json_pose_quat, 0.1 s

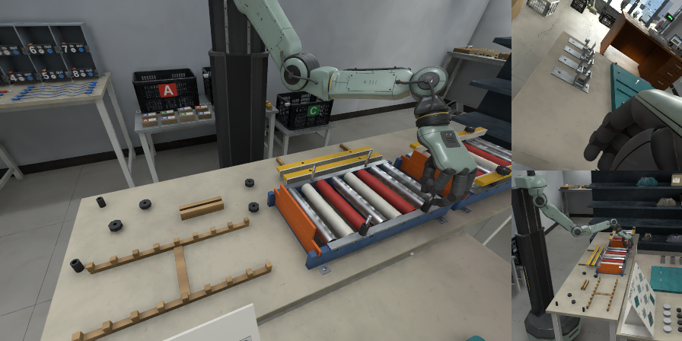R 585 529 114, 5 2 -100, 99 14 5, 26, tips 19 34 149, 31 79 150, 8 79 150, -13 48 79. Base. Camera 1017 82 487, -81 0 -59, -1 100 2
{"arm": {"position": [0.585, 0.529, 0.114], "rotation": [0.012, 0.655, 0.755, 0.022], "gripper": 0.026, "thumb": [0.019, 0.034, 0.149], "index": [0.031, 0.079, 0.150], "middle": [0.008, 0.079, 0.150], "ring": [-0.013, 0.048, 0.079]}, "base": [0.000, 0.000, 0.000]}

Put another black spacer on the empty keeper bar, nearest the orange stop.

{"arm": {"position": [0.587, 0.520, 0.132], "rotation": [0.014, 0.656, 0.754, 0.020]}}
